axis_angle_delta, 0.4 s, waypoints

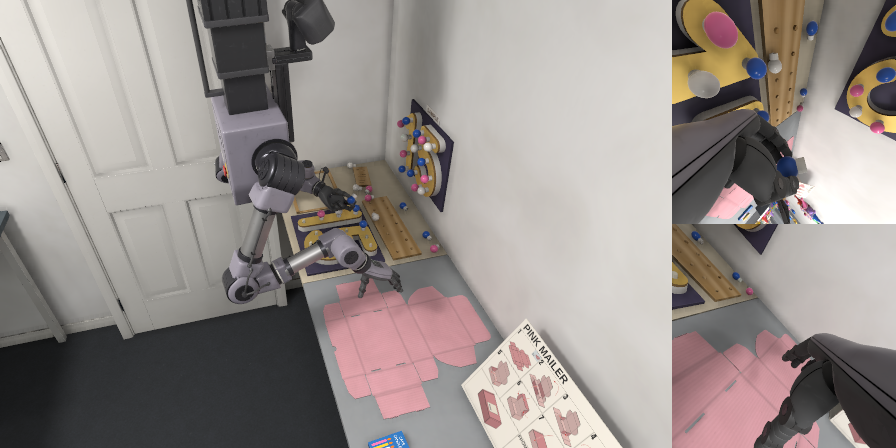R 295 -303 964, 1 -11 -99, 100 8 0, 96, tips 15 -12 123, 26 105 124, 5 106 125, -16 106 122, -40 102 103. L 368 156 984, 36 -84 41, -47 21 86, 23, tips 15 -26 124, 22 -64 125, 5 -64 125, -12 -43 56, -28 -40 50. Base. Camera -141 -1256 2082, 23 74 -63, 95 -32 -2

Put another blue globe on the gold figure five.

right position: 0.0 0.0 0.0; thumb: 0.0 0.0 0.0
left position: -3.5 0.2 -0.2; rotation: -0.67 0.67 0.33 27.1; gripper: 0.8; thumb: 0.1 -1.4 -0.4; index: 0.0 0.6 -0.1; middle: 0.0 0.7 -0.2; ring: 0.0 0.0 0.0; little: 0.0 0.0 0.0
base: 0.0 0.0 0.0
